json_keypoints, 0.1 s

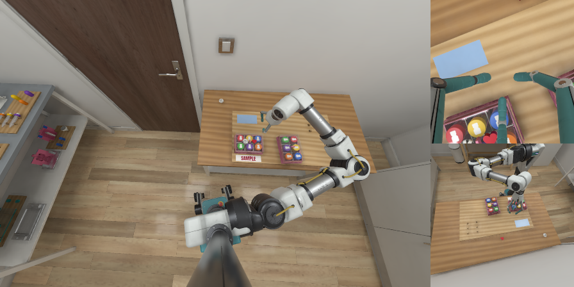R 498 -415 108, 24 -12 -96, -89 -42 -17, 46, tips 0 -29 199, 25 15 199, -26 15 199. Base. Camera 142 -22 899, 35 -7 -93, -21 -98 -1
{"arm": {"points": [468.8, -400.3, 223.1, 527.3, -400.8, 113.2, 468.6, -428.5, 101.8], "thumb": [0.0, -29.1, 199.4], "index": [25.3, 14.6, 199.4], "middle": [-25.7, 15.0, 199.3]}, "base": [0.0, 0.0, 0.000]}

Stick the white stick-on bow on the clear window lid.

{"arm": {"points": [523.1, -356.5, 222.7, 582.8, -348.0, 113.8, 531.4, -387.3, 102.4], "thumb": [0.0, -28.9, 199.2], "index": [25.1, 14.8, 199.3], "middle": [-25.3, 14.6, 199.2]}, "base": [0.1, 0.0, 0.000]}
